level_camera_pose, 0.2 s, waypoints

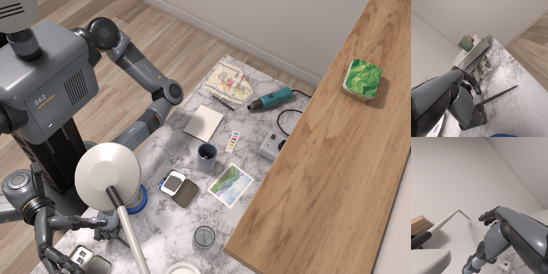R -165 682 163, 98 9 -19, -15 -29 -95, 96, tips 17 -13 122, 29 106 124, 6 107 125, -18 107 121. L -196 1037 303, 12 98 -17, 35 12 93, 9, tips 17 -28 108, 26 -64 109, 6 -43 74, -13 -40 67. Camera 1062, 8 84 54, 100 -9 0
R459671291598509481485471405096t500500500i500500500m500500500r500500500 L451759326512598483535512593009t500500500i500500500m500500500r500500500

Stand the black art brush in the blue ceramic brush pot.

L451760325512598482535513593009m500500499
